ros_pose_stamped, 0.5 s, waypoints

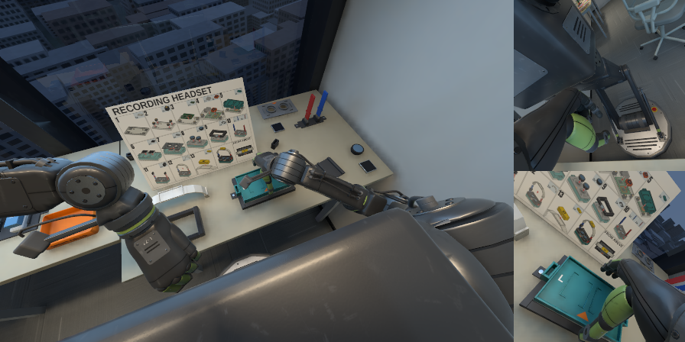R 383 -154 67, 0 -1 -100, 100 4 0, 96, tips 16 -16 121, 21 109 122, 3 110 123, -13 111 120, -28 107 100. L 168 111 212, 0 0 -100, 95 33 0, 14, tips 15 -26 124, 15 -67 125, 6 -44 74, -10 -40 66, -22 -39 59. Base. Head -20 58. Camera 87 -24 623, 50 -18 -85, -34 -94 0
right_pose: {position: {x: 0.3831, y: -0.1544, z: 0.0674}, orientation: {x: 0.692, y: 0.722, z: -0.005, w: 0.003}}
right_gripper: {position: 0.0960}
right_thumb: {thumb_x: 0.0155, thumb_y: -0.0156, thumb_z: 0.1208}
right_index: {index_x: 0.0213, index_y: 0.1093, index_z: 0.1218}
right_middle: {middle_x: 0.0035, middle_y: 0.1102, middle_z: 0.1233}
right_ring: {ring_x: -0.0130, ring_y: 0.1107, ring_z: 0.1195}
right_little: {little_x: -0.0282, little_y: 0.1074, little_z: 0.1003}
left_pose: {position: {x: 0.1685, y: 0.1112, z: 0.2123}, orientation: {x: 0.580, y: 0.814, z: -0.002, w: 0.001}}
left_gripper: {position: 0.0143}
left_thumb: {thumb_x: 0.0148, thumb_y: -0.0262, thumb_z: 0.1241}
left_index: {index_x: 0.0153, index_y: -0.0673, index_z: 0.1253}
left_middle: {middle_x: 0.0061, middle_y: -0.0435, middle_z: 0.0742}
left_ring: {ring_x: -0.0103, ring_y: -0.0402, ring_z: 0.0657}
left_little: {little_x: -0.0217, little_y: -0.0387, little_z: 0.0593}
base: {forward: 0.0000, left: 0.0000, turn_left: 0.000}
head: {pan: -0.347, tilt: 1.010}

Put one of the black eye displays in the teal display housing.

right_pose: {position: {x: 0.3833, y: -0.1536, z: 0.0783}, orientation: {x: 0.691, y: 0.722, z: -0.005, w: 0.003}}
right_thumb: {thumb_x: 0.0156, thumb_y: -0.0157, thumb_z: 0.1207}
right_index: {index_x: 0.0214, index_y: 0.1093, index_z: 0.1218}
right_middle: {middle_x: 0.0035, middle_y: 0.1107, middle_z: 0.1234}
right_ring: {ring_x: -0.0130, ring_y: 0.1098, ring_z: 0.1200}
right_little: {little_x: -0.0281, little_y: 0.1083, little_z: 0.0993}
left_pose: {position: {x: 0.1687, y: 0.1112, z: 0.2122}, orientation: {x: 0.580, y: 0.814, z: -0.002, w: 0.002}}
left_gripper: {position: 0.0144}
left_thumb: {thumb_x: 0.0150, thumb_y: -0.0256, thumb_z: 0.1242}
left_index: {index_x: 0.0151, index_y: -0.0670, index_z: 0.1252}
left_middle: {middle_x: 0.0060, middle_y: -0.0437, middle_z: 0.0745}
left_little: {little_x: -0.0214, little_y: -0.0387, little_z: 0.0595}
base: {forward: 0.0001, left: -0.0002, turn_left: 0.000}
